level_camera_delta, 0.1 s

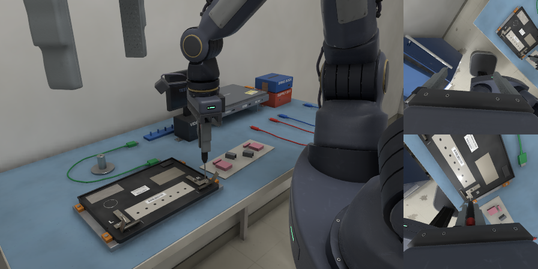R -1 311 649, 0 100 0, -28 0 96, 15. L -81 44 268, 0 100 0, 21 0 98, 110. Base. Camera 435, -1 40 92, 100 2 0

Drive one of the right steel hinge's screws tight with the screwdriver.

R499502499501517499485 L500500500500500500500 B500500500
